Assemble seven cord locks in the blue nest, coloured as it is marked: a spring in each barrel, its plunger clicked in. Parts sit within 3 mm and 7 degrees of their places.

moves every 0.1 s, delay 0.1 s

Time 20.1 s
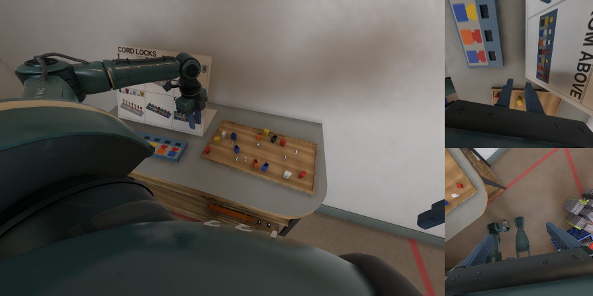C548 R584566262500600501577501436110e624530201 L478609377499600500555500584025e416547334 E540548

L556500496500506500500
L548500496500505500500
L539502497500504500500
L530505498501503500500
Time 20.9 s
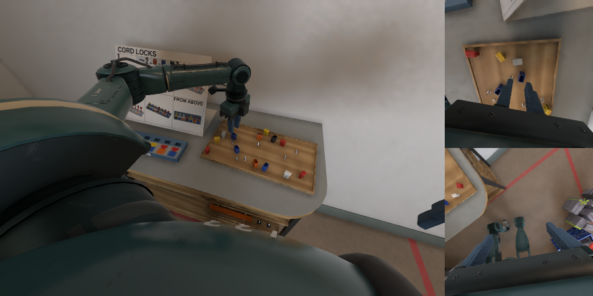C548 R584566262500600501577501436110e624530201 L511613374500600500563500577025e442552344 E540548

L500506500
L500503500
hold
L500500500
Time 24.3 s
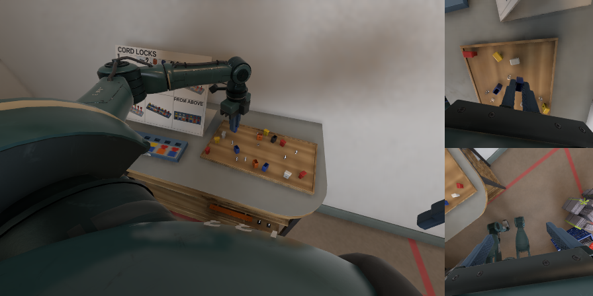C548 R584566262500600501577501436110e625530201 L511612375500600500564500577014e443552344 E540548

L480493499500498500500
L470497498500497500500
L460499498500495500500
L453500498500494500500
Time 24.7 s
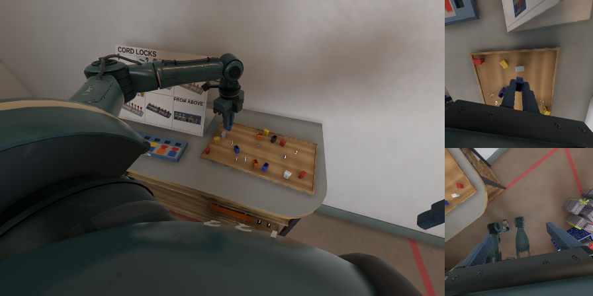C548 R584566262500600501577501436110e624530201 L505609375500600500563500578014e435550343 E540548

L446500498499494500500
L441500498499494500500
L439500500500493500500
L438500500500493501500
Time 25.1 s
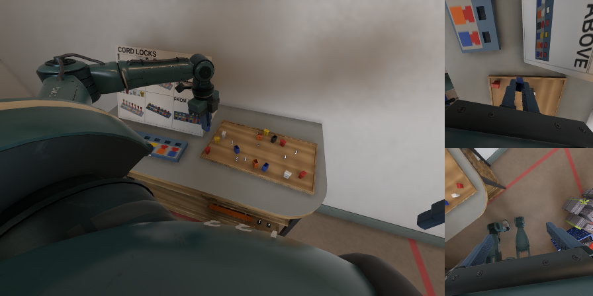C548 R584566262500600501577501436110e625530201 L482609374501600500555500583014e418547335 E540548

L440500501499494500500
L439500503500494500500
L438500504500493500500
L438500504500493501500
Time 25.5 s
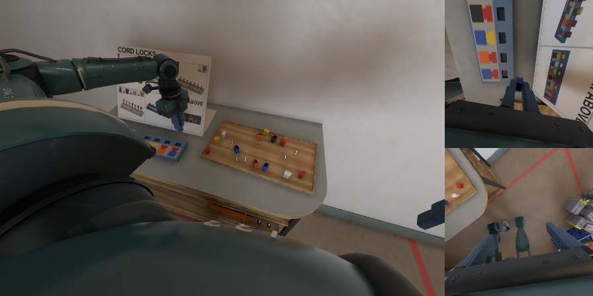C548 R584566262500600501577501436110e625530201 L456609375500600500547500588014e403540323 E540548

L440500505500493501500
L440500506500493500500e485491479
L442500506500493500500e488495482
L446500506501494500500
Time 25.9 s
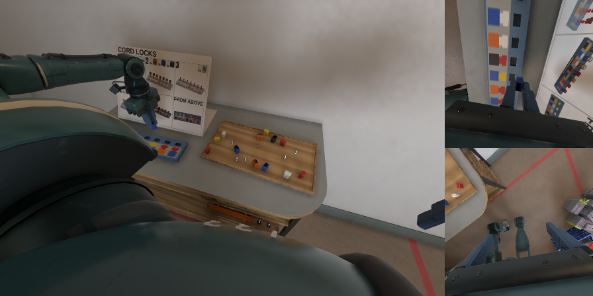C548 R584566262500600501577501436110e625530201 L430609377500600500538500592014e395535313 E540548

L453501507501495501500
L459502506500496501500
L470505505500497501500
L477509503500497500500
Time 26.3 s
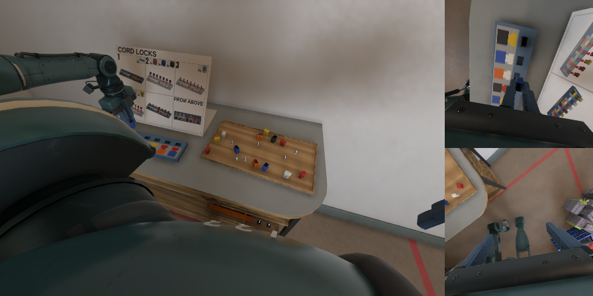C548 R584566262500600501577501436110e625530201 L410610379500600500531500595014e392533309 E540548

L486513502
L492514501
L497511501
L499507500
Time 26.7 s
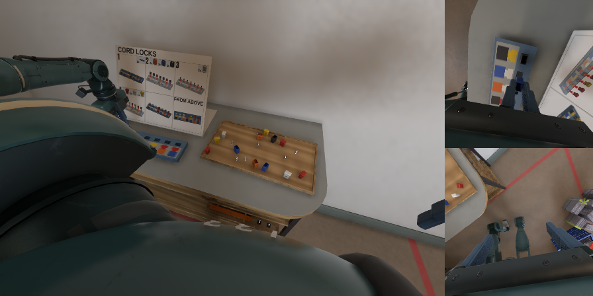C548 R584566262500600501577501436110e625530201 L403614380500600500529500596014e393534310 E540548

L500504500
hold
hold
hold
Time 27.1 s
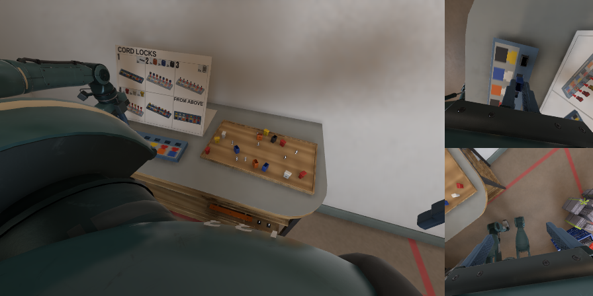C548 R584566262500600501577501436110e625530201 L403616380500600500529500596014e393534311 E540548

hold
L500502501500499500500
L500505501
L500507500
L500506500
L500506500
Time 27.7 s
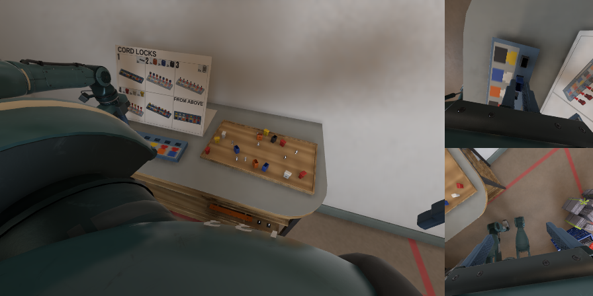C548 R584566262500600501577501436110e625530201 L403618380500600500528500596014e394535311 E540548

L500507500
L500508500
L500508500
L500506500
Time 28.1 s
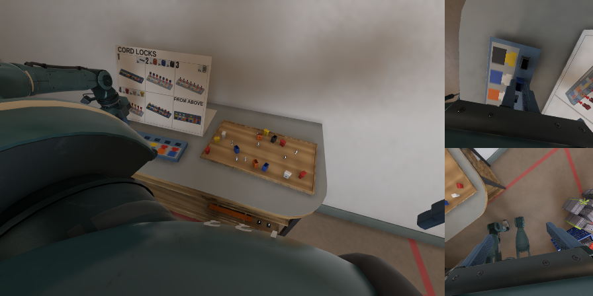C548 R584566262500600501577501436110e625530201 L403621380500600500528500596014e394535312 E540548

L500504500
L500503500
hold
hold
L500503500500500500514
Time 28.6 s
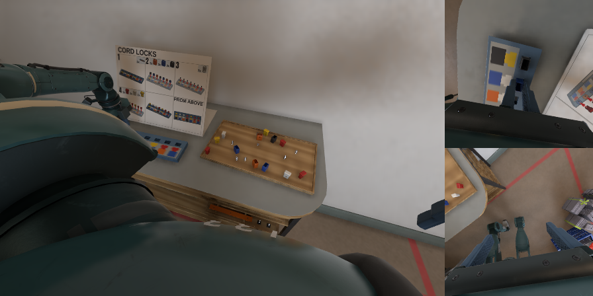C548 R584566262500600501577501436110e624530202 L403622380500600500528500596014e394535313 E540548

L500503500500500500511
hold
hold
L499496500
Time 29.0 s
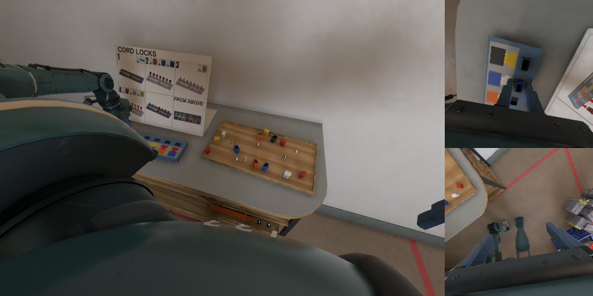C548 R584566262500600501577501436110e625530201 L403623380500600500528500596025e395535313 E540548

L499490500
L503483500
L508478500
L516476499
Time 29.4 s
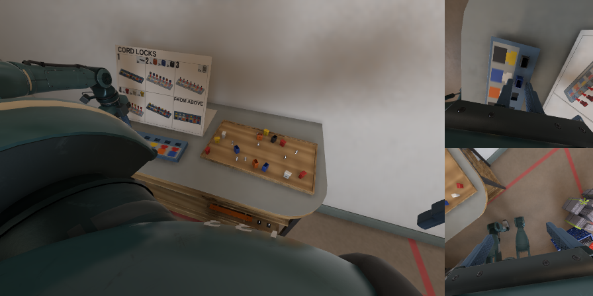C548 R584566262500600501577501436110e625530201 L404618380500600500528500596025e394535312 E540548

L524477499500499500500
L535483498
L544491498499499500500
L552497497499499500500
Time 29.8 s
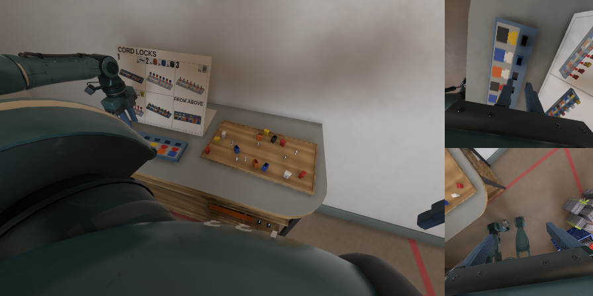C548 R584566262500600501577501436110e625530201 L415610380500600500527500596025e393533310 E540548

L558499497
L561500496500498500500
L563500496
L562501497500498500500
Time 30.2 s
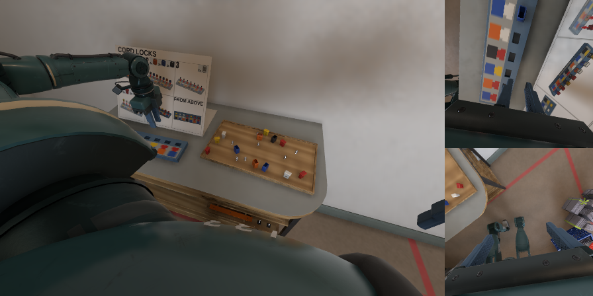C548 R584566262500600501577501436110e625530201 L439609378499600500524500597025e397536317 E540548

L562500497
L561500497500499499500
L561500497500498499500
L562500496e535511527
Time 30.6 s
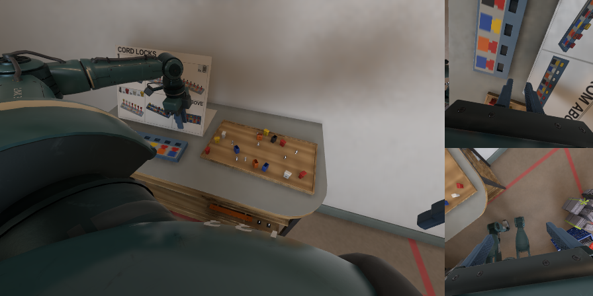C548 R584566262500600501577501436110e624530201 L465609377500600500522500597025e407543327 E540548

L562500497500499500500
L561499498500499500500
L561501497500498500500
L562500497500498500500
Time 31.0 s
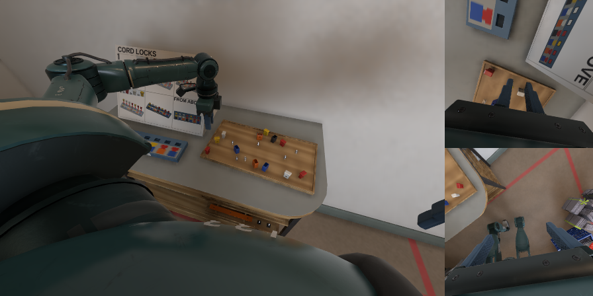C548 R584566262500600501577501436110e624530201 L491609376500600500520500598025e423547338 E540548

L561500497
L559500497500499500500
L557500497501498500500
L552499498e547501505
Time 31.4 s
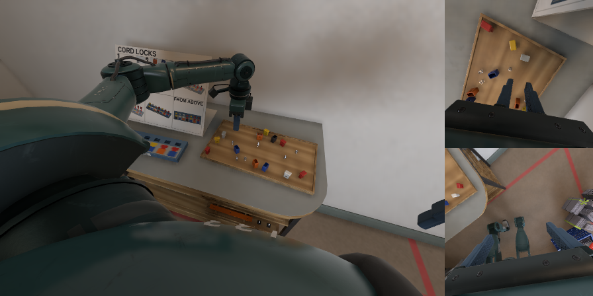C548 R584566262500600501577501436110e625530201 L516609375499600500518501598025e444552345 E540548

L544499498e541500502
L535502499500499500500e535500500
L527507499
L518509500
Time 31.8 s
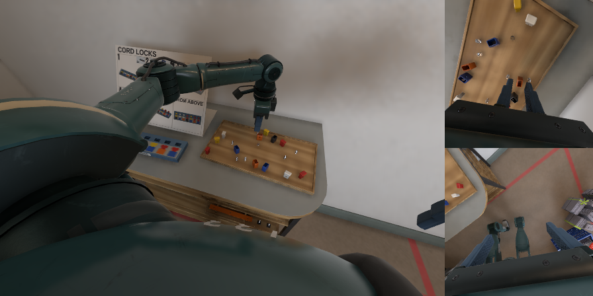C548 R584566262500600501577501436110e625530201 L532610374499600500516500599025e463553346 E540548

L511512500501500499500
L505512500
L502510499
L500506500
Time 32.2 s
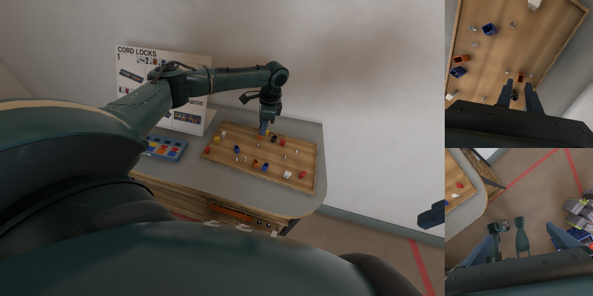C548 R584566262500600501577501436110e625530201 L538615373500600500516500599025e468554345 E540548

hold
L499501500
hold
hold
hold
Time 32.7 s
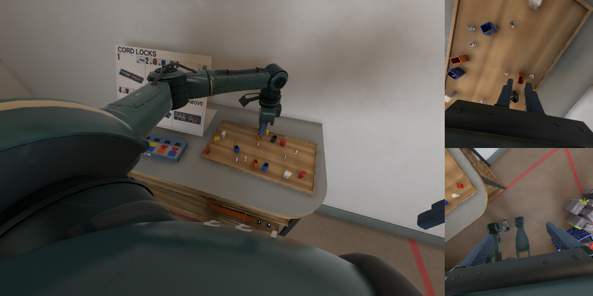C548 R584566262500600501577501436110e625530201 L538616373500600500516500599025e468555345 E540548

L499504502
L497509504
L497512503
L499512501
L500510500
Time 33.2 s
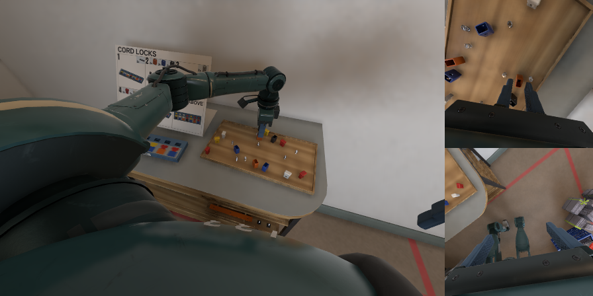C548 R584566262500600501577501436110e625530201 L537619374500600500515500599025e468556345 E540548

L500507500
L500504500
hold
hold
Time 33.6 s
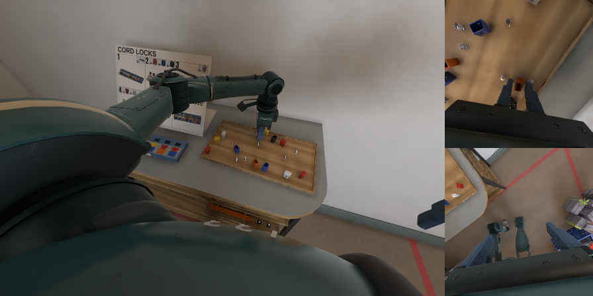C548 R584566262500600501577501436110e625530201 L537622374500600500516500599025e468558344 E540548

L500500500500500500475
hold
hold
hold
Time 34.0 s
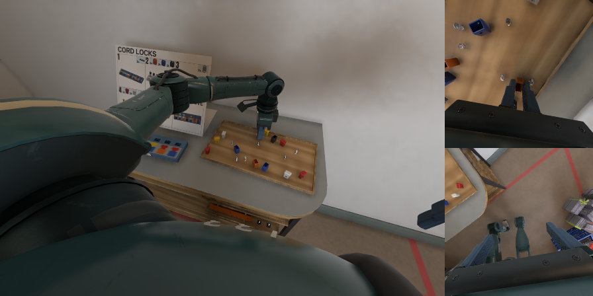C548 R584566262500600501577501436110e625530201 L537622374500600500516500599016e468558344 E540548

L500499500
L500495500
L500489500
L500482500
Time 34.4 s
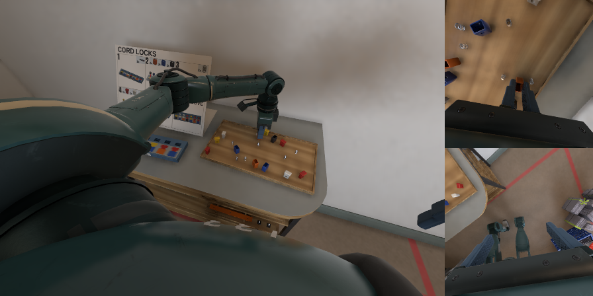C548 R584566262500600501577501436110e625530201 L537621374500600500516500599014e468558344 E540548

L500478500
L500480500
L500486500
L500493500
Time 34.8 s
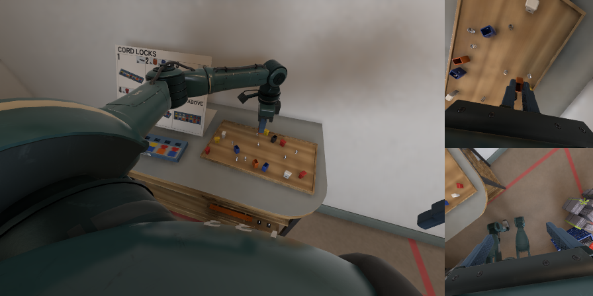C548 R584566262500600501577501436110e625530201 L537613374500600500516500599014e467555345 E540548

hold
hold
hold
L496496500
L489493500
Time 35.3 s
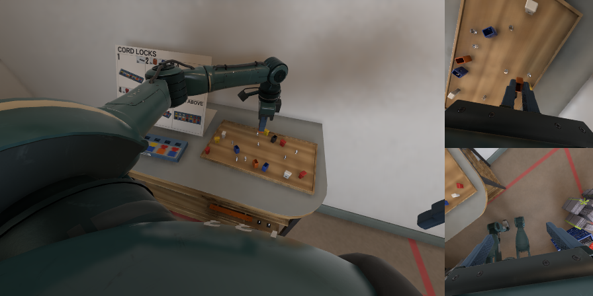C548 R584566262500600501577501436110e625530201 L537612374500600500516500599014e467554345 E540548

L479493501
L470496500499501500500
L460499500e461495500
L452500501499501500500
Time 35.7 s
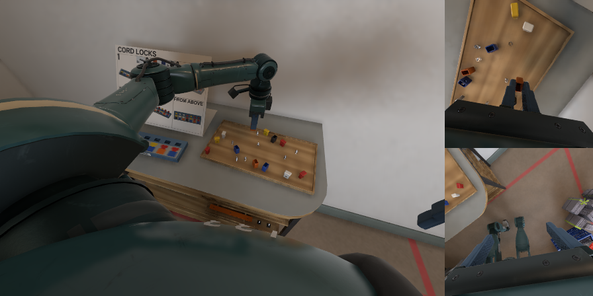C548 R584566262500600501577501436110e625530201 L527609375500600500516500599014e459553346 E540548

L445500501500502500500
L440501501
L438500501499502500500
L438500501499502500500
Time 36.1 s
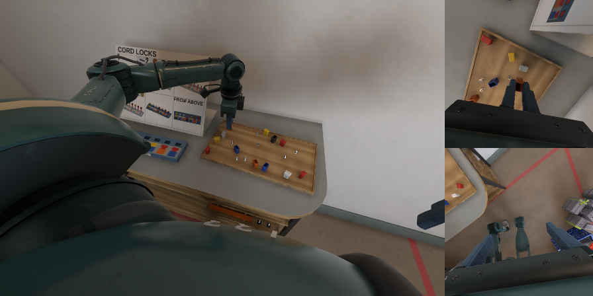C548 R584566262500600501577501436110e625530201 L503610375500600501518499598014e438551343 E540548

L438500501
L438500501500502500500
L438500502
L438500502500502500500
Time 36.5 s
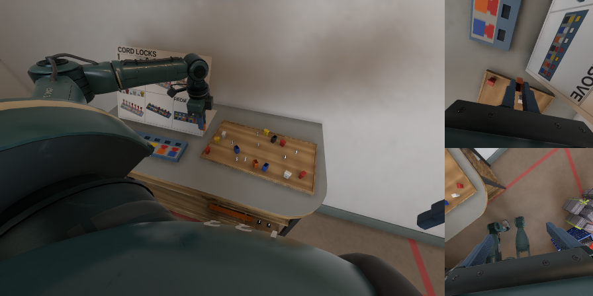C548 R584566262500600501577501436110e625530201 L477609376500600501522499598014e417547335 E540548

L439500501
L438500501499501501500
L437500502500502501500
L439500502500502500500
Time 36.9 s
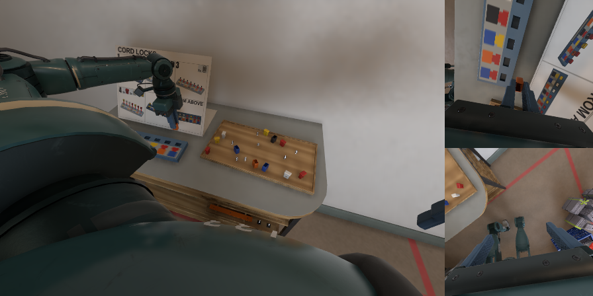C548 R584566262500600501577501436110e625530201 L451609376500600500524500597014e403540323 E540548

L440500502e480488475
L445500501500501500500e485492479
L452500502
L459501501500501501500
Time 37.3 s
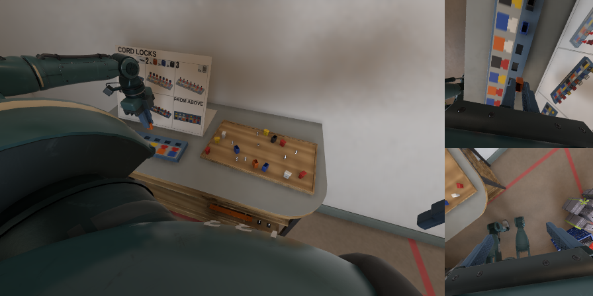C548 R584566262500600501577501436110e625530201 L427609377500600500526500597014e395535313 E540548

L468505501500501501500
L477510500
L485513501
L491513501501501500500
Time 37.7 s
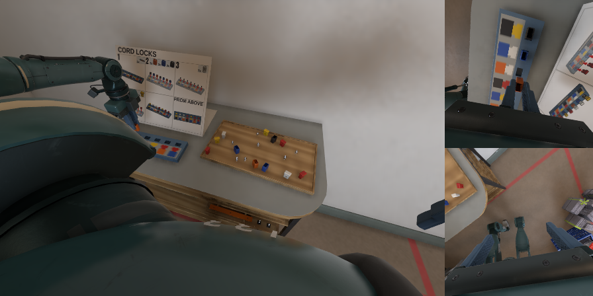C548 R584566262500600501577501436110e625530201 L415612377500600500527500596014e393533309 E540548

L497511500
L500508500500500500500
L500504500
L500502500
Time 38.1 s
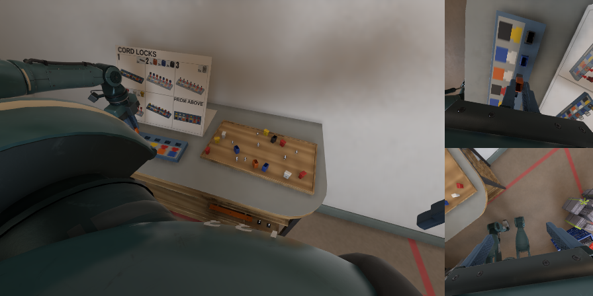C548 R584566262500600501577501436110e625530201 L414616377500600500528500596014e393534310 E540548

hold
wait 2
L500502500
L500505500
L500507500
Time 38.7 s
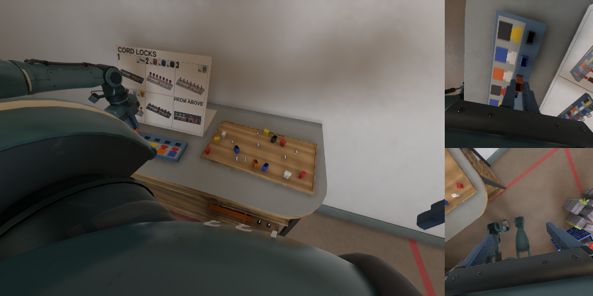C548 R584566262500600501577501436110e625530201 L414617377500600500528500596014e393534310 E540548

L500506500
L500506500
L500507500
L500508500
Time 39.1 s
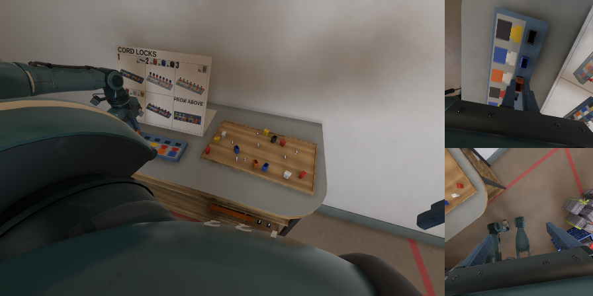C548 R584566262500600501577501436110e625530201 L414619377500600500528500596014e394534311 E540548

L500508500
L500506500
L500505500
hold
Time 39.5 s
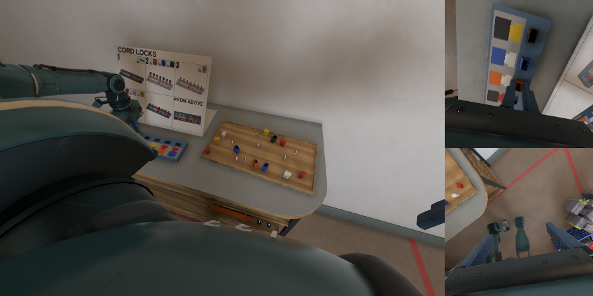C548 R584566262500600501577501436110e625530201 L414622377500600500528500596014e394535312 E540548

hold
hold
L500503500500500500514
L500503500500500500511
hold
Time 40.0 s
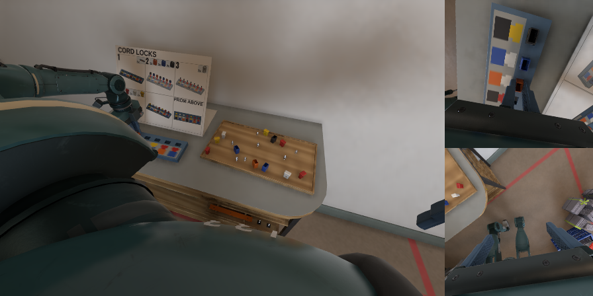C548 R584566262500600501577501436110e624530201 L414623377500600500528500596015e394535312 E540548

hold
L500496499
L500490500
L502483500
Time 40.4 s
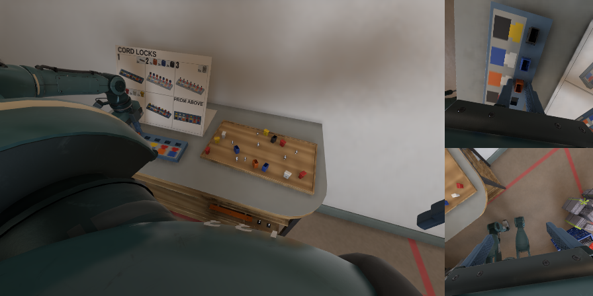C548 R584566262500600501577501436110e625530201 L414623377500600500528500596025e394535312 E540548

L508478500
L516476499
L525478499500499500500
L536483499500498500500
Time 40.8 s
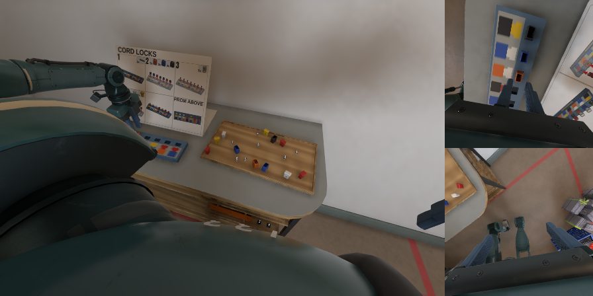C548 R584566262500600501577501436110e625530201 L417615377500600500528500596025e393534310 E540548

L546491498499497500500
L553497497499497500500
L559500497500497500500
L562500497500496500500
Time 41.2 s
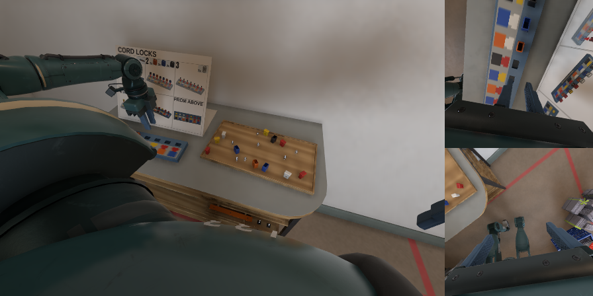C548 R584566262500600501577501436110e625530201 L434610376499600500524500597025e396536315 E540548

L562500497500496499500
L564500497500497499500
L563500497500497500500
L563500497500496500500
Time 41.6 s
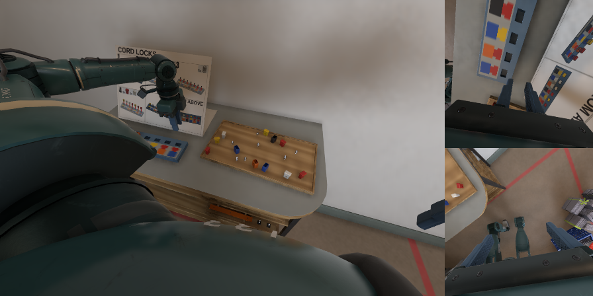C548 R584566262500600501577501436110e625530201 L461610375500600500519500598025e405542326 E540548

L562500498500496500500e540512528
L563500498500497500500
L563499498500497500500
L562500497500496500500
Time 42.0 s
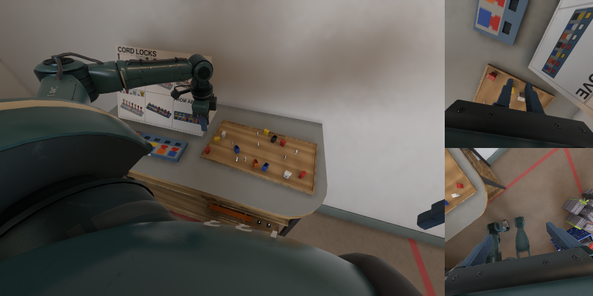C548 R584566262500600501577501436110e625530201 L487609374500600500513500599025e422547337 E540548

L562500497500496500500
L563500498500496500500
L563500498500497500500
L562500498501497499500e557501506
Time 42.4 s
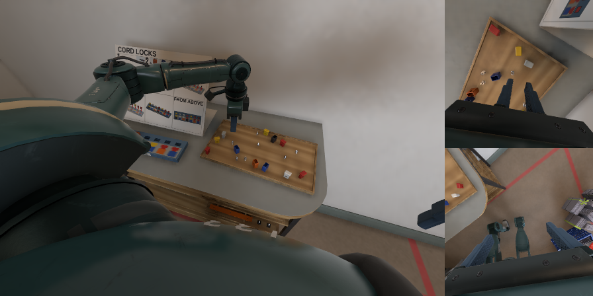C548 R584566262500600501577501436110e625530201 L513610373499600500507500600025e444552345 E540548

L558500498501497499500
L551499498501497500500
L546500498501497500500
L538502499
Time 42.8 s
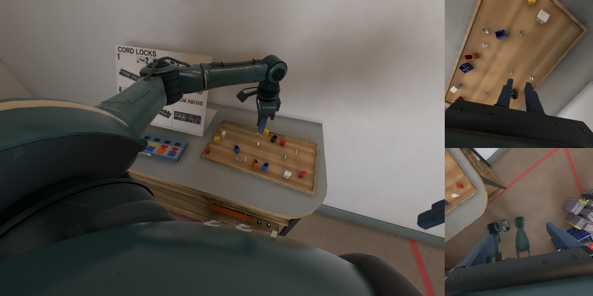C548 R584566262500600501577501436110e624530201 L537610372500600499503501600025e467553346 E540548

L527506500500499499500
L518509500500499499500
L511512500
L506512500
